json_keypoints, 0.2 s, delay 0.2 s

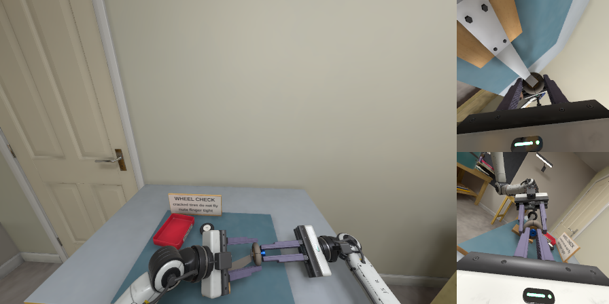R 455 -191 92, 12 99 0, 88 -11 46, 18. L 460 -158 92, 26 -86 -44, 77 -9 63, 58. Base. Camera 161 -18 537, 92 -19 -35, -20 -98 0
{"right": {"points": [440.5, -309.9, 92.5, 438.9, -188.8, 83.4, 472.0, -192.9, 100.9]}, "left": {"points": [428.4, -54.6, 145.0, 489.6, -161.1, 116.5, 429.9, -154.1, 67.5]}, "base": [0.0, 0.0, 0.000]}

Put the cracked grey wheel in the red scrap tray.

{"right": {"points": [441.0, -309.1, 92.4, 440.2, -188.2, 70.6, 470.0, -191.6, 113.8]}, "left": {"points": [428.8, -55.2, 144.4, 486.2, -161.0, 112.1, 434.6, -154.9, 69.8]}}
